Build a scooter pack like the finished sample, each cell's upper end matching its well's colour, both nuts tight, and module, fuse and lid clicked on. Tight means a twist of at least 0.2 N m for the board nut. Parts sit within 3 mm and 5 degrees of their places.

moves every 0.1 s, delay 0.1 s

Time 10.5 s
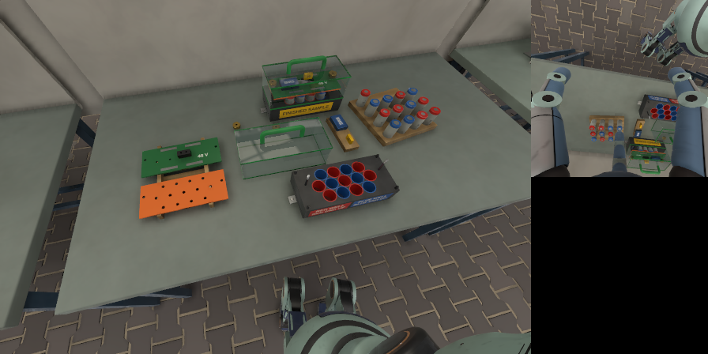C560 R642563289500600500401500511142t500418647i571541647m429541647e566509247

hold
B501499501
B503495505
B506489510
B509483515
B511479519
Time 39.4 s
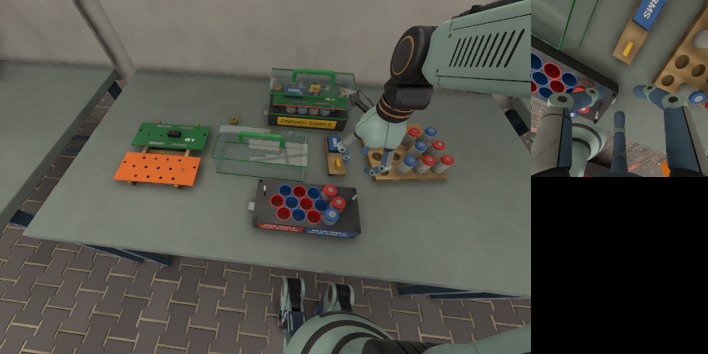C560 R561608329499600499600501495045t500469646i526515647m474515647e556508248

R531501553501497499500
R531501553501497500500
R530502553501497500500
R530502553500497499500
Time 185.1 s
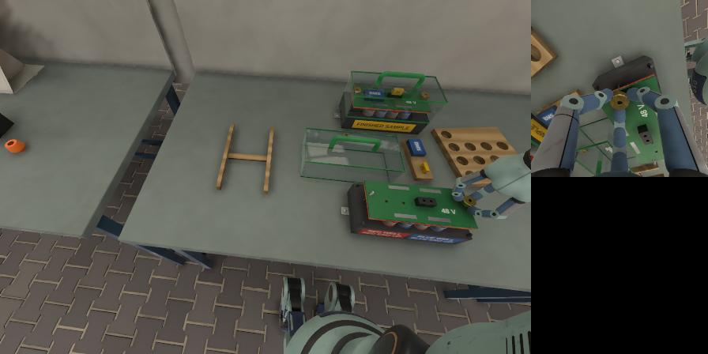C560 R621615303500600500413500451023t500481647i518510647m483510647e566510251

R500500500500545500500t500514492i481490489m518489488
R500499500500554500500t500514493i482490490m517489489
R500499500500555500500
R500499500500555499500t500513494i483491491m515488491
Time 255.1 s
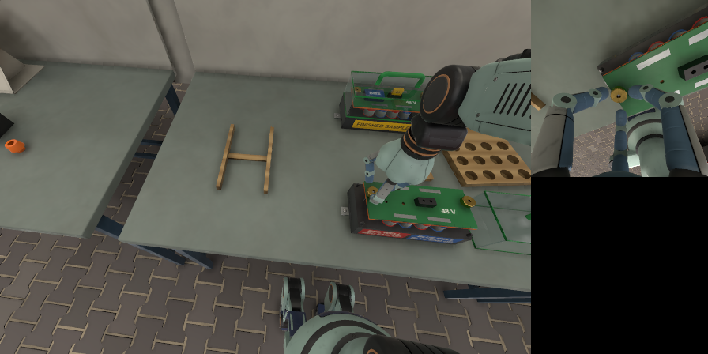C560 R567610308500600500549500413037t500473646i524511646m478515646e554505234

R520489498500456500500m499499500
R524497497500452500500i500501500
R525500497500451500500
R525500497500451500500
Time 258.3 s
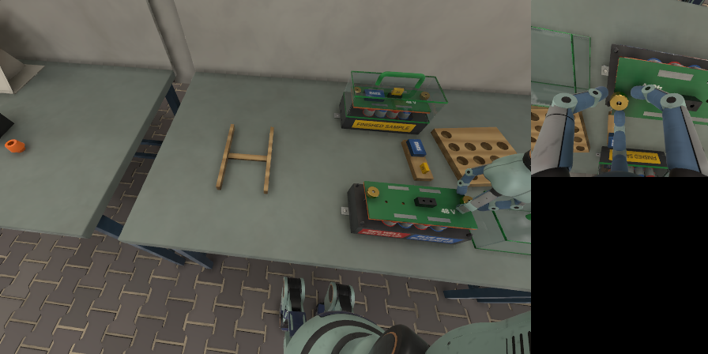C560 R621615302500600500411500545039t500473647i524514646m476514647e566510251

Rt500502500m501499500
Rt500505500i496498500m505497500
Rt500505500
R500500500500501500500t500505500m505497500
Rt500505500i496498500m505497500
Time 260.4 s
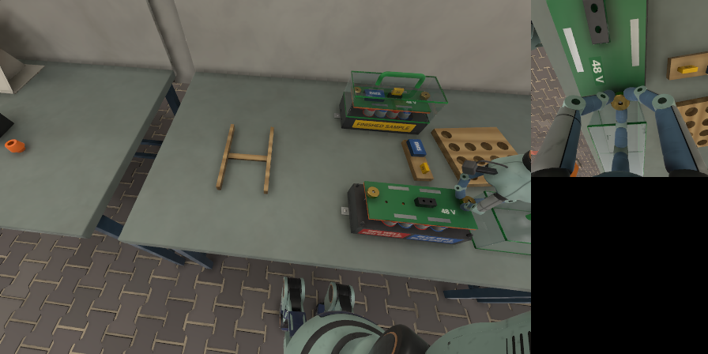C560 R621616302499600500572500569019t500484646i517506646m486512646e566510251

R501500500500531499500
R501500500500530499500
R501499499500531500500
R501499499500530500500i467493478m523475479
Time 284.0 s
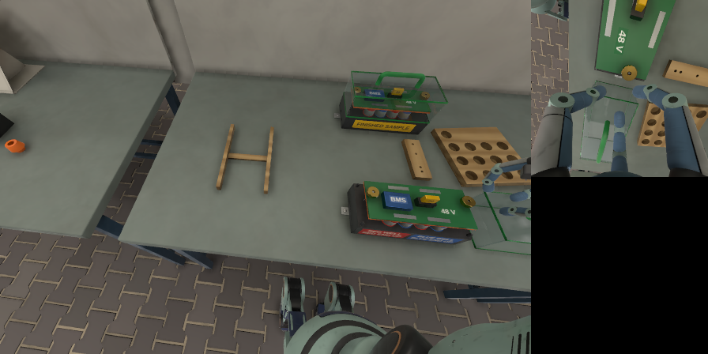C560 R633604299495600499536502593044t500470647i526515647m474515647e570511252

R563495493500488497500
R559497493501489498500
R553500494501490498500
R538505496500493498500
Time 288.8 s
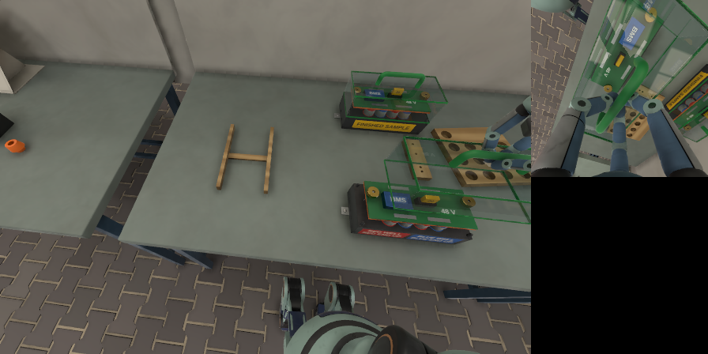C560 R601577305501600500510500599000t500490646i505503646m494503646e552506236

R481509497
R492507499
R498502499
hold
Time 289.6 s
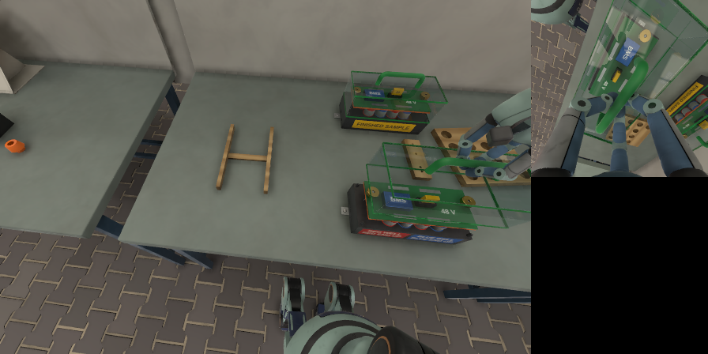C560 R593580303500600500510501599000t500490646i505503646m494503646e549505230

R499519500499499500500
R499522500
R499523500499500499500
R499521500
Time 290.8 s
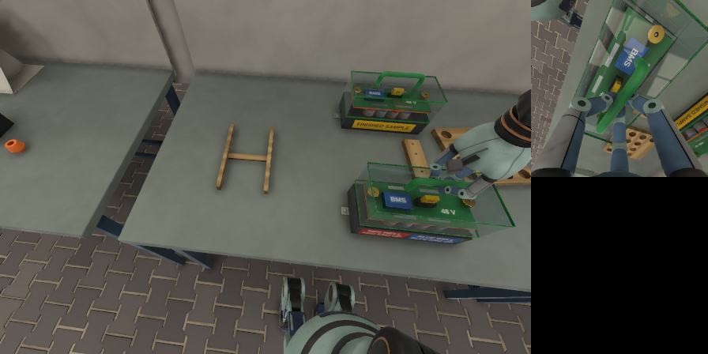C560 R593597303500600498510502600000t500490646i505503646m494503646e551505234

R500505500
R500506499
R500506499
R500506500
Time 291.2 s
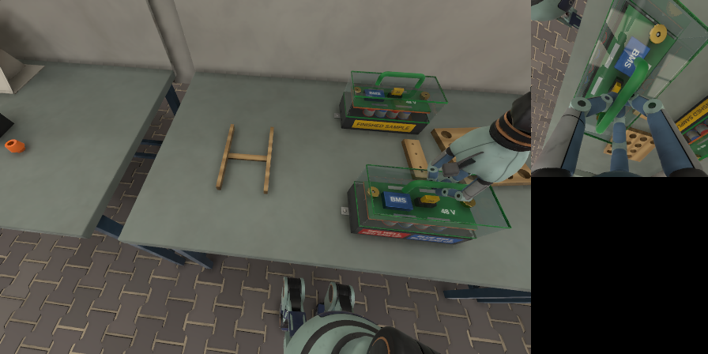C560 R593600303500600498510502599000t500490646i505503646m494503646e552505235

R500505500
R500503500
hold
hold
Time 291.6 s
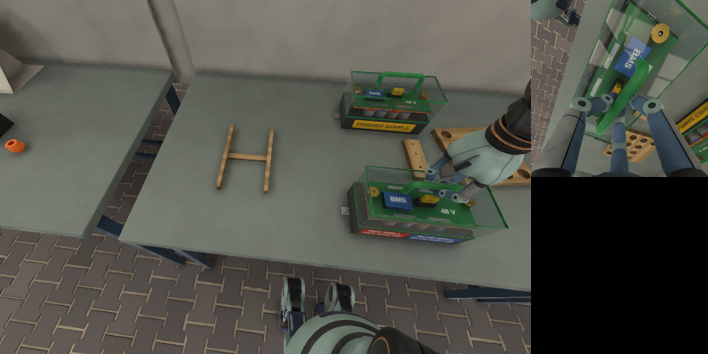C560 R593601303500600498510502600000t500491646i505503646m494503646e552506235

hold
R499504500t500509495i487493491m513493492
R499507500t500502498i497498496m504499496
R500508500t500493500i507505500m493505500
R500507500t500490501i511507501m490507501
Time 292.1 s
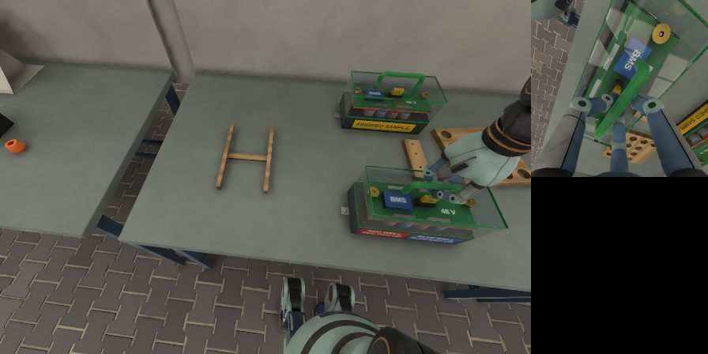C560 R593603303500600498510502599000t500491645i505502645m494502645e553506236

R500506500
R500508500t500492503i509506503m492505503
R500510500t500491503i509506503m492505503
R500512500t500490504i510506504m490506504
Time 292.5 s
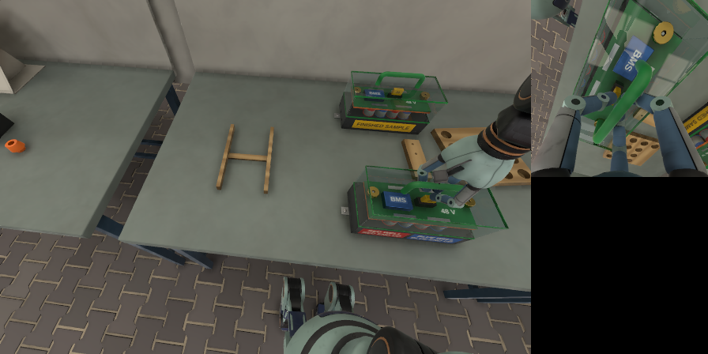C560 R593605304500600498510502600008t500487644i510506643m489506644e553506237

Rt500489505i512507505m489507505
R500511500500500500500t500487506i513508506m488507506
Rt500486506i514508506m487508506
Rt500485507i515509507m486509507
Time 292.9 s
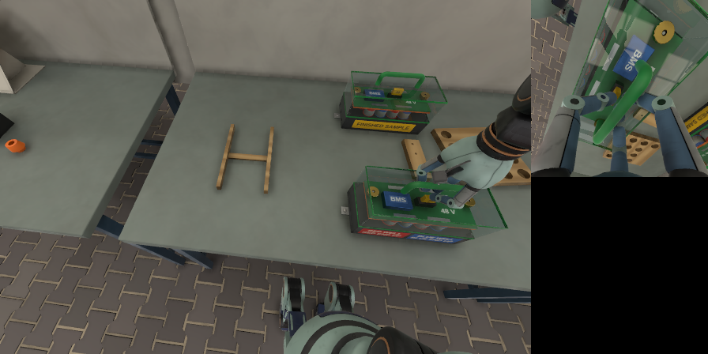C560 R593605304501600499510501600010t500487643i511506643m489506643e553506237

R500511500t500493506i507504506m494504506
R500507500t500497504i503502504m498502504
R500503500t500500503i500501503m500501503
R500500500t500502502i499500502m502500502
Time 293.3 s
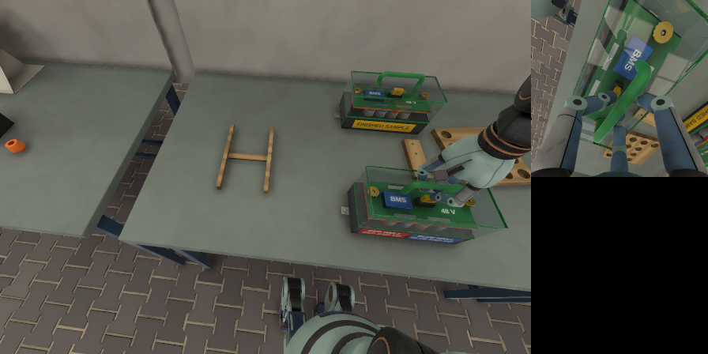C560 R593604304501600499510501600011t500487645i512506645m488506645e553506237

R500497500t500503501i498499501m503499501
R500497500t500505500i496498500m504498500
R500498500t500506500i495498500m505497500
Rt500505500i496498500m505497500
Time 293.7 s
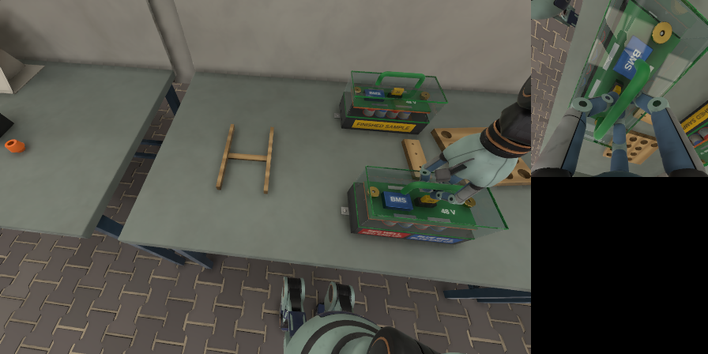C560 R593603303501600498510502600004t500491647i510505647m491505647e553506236

Rt500504500i496498500m505497500
Rt500503499i498499499m503498499
R500499500t500507496i492495495m508495494
R500497500t500512493i487492491m514492490
R500495500t500506496i494496496m507496495
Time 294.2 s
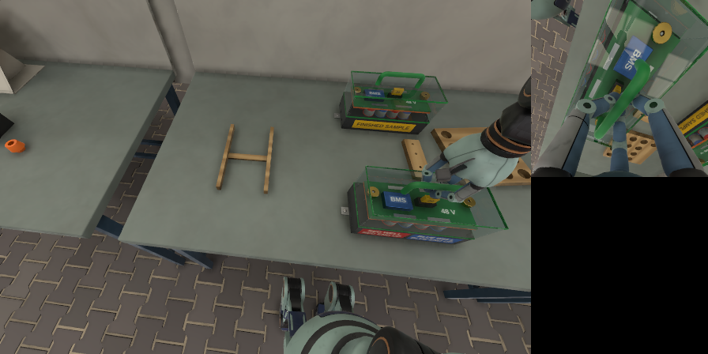C560 R593603303501600498510502600000t500493648i507504647m494504648e552506236

R500496501t500505498i496498498m505497497
Rt500507497i494496497m507495496
Rt500513493i488493492m513492491
Rt500516491i484491489m517490488
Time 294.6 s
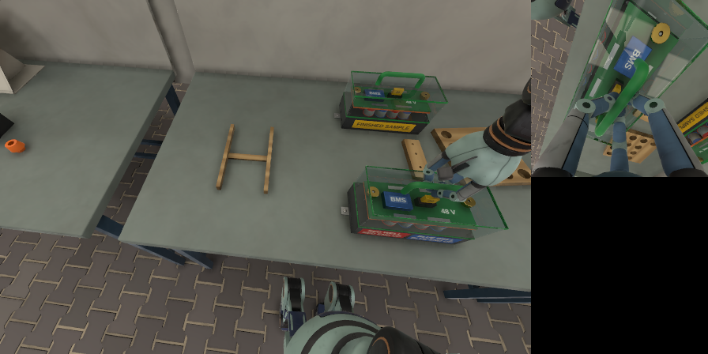C560 R593602303501600498510502600000t500493648i506503646m494503647e552506235

hold
R500497500
R500496501
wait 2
R500496501t500515491m516491489
Rt500503496i496498496m505497495
Rt500481500i516509501m484509501
Rt500472499i530518501m470518500
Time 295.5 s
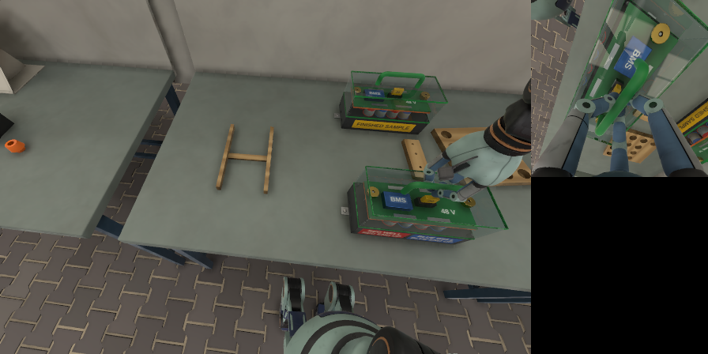C560 R593602303500600498510501600000t500492647i506503646m494503646e552506235

Rt500469500i530518502m469518501
R500498499t500480499i519511500m480512500
R500491499m492505500
R500481500t500497500
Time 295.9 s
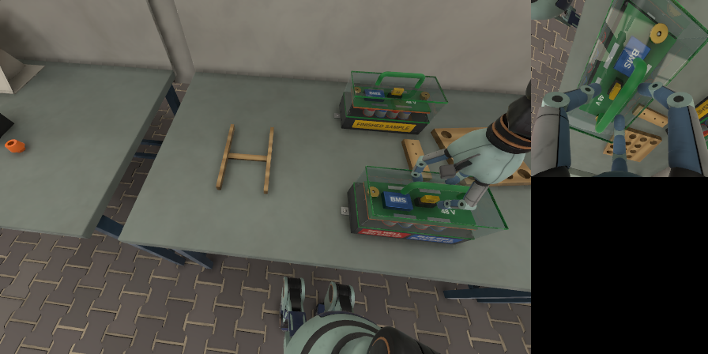C560 R593600303501600498510501600065t500460647i535520647m465520647e552505235

R500470500
R500462500
R500460500
R500461500
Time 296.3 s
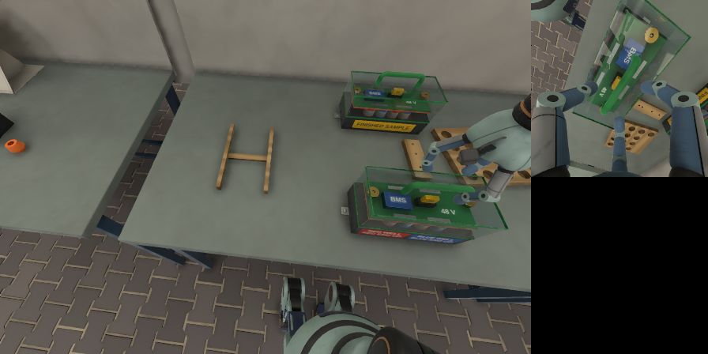C560 R593588303501600499510501600070t500457647i537521646m463522647e550505231

R500469500
R500478500
R500489501
R500497501
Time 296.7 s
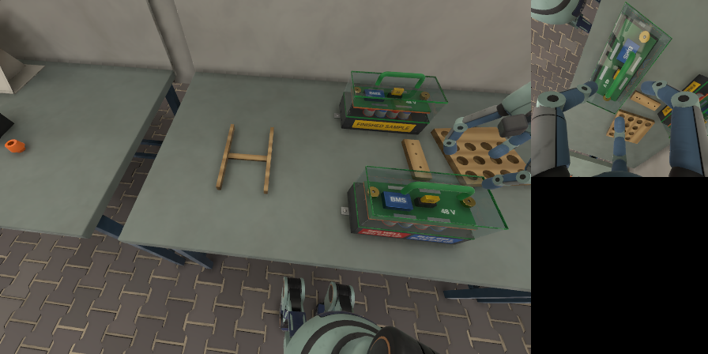C560 R593574303501600499510501600070t500457647i537521646m463522647e549505230

R500500500
hold
hold
hold
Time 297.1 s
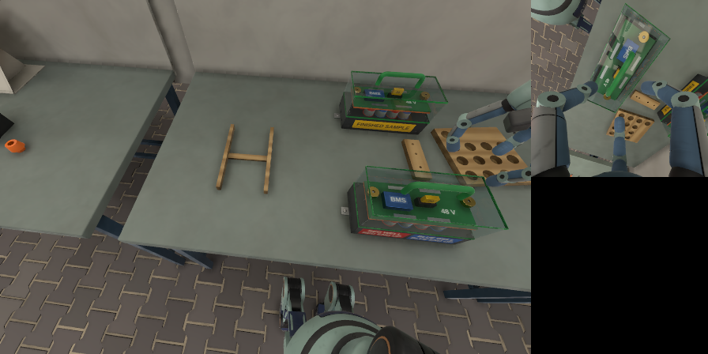C560 R593573303501600498510502600070t500457647i537521646m463522647e549505230

hold
hold
hold
hold
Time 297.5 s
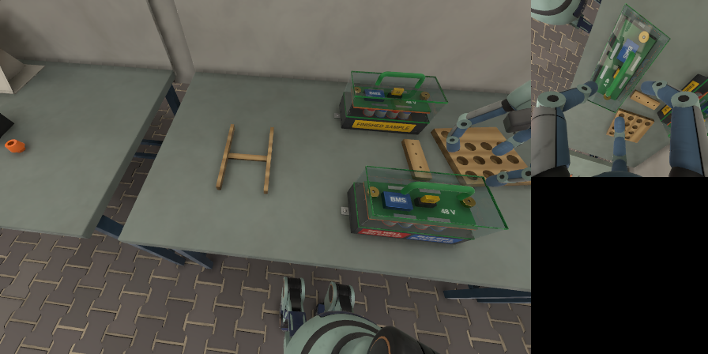C560 R593573303501600498510502600070t500457647i537521646m463522647e549505230

done
